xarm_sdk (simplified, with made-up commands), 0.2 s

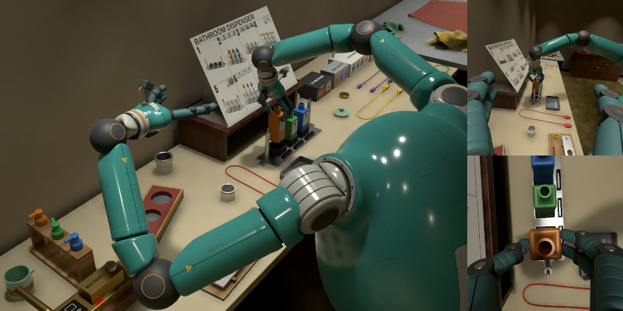R 614 -208 155, 8 -35 -93, -97 -26 1, 37, tips 0 -27 145, 12 27 146, -12 27 146. L 427 259 422, 28 -96 -7, -96 -29 5, 126, tips 0 75 145, 12 -74 147, -12 -74 147. Base. Camera -486 842 969, 66 -52 -54, -62 -78 0
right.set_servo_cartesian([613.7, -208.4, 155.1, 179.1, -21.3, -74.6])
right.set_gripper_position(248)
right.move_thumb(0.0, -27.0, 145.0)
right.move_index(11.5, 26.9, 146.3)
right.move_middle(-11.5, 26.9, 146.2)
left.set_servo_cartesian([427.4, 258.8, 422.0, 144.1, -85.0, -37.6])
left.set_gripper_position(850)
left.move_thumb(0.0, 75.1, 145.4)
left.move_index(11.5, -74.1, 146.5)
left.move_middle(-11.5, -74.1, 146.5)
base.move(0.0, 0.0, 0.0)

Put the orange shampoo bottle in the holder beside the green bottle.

right.set_servo_cartesian([614.4, -209.8, 147.8, 179.5, -21.5, -74.6])
right.set_gripper_position(149)
right.move_thumb(0.0, -12.3, 140.8)
right.move_index(11.5, 14.9, 143.3)
right.move_middle(-11.5, 15.0, 143.2)
left.set_servo_cartesian([427.2, 258.7, 422.0, 143.8, -85.1, -37.3])
base.move(0.0, 0.2, 0.0)
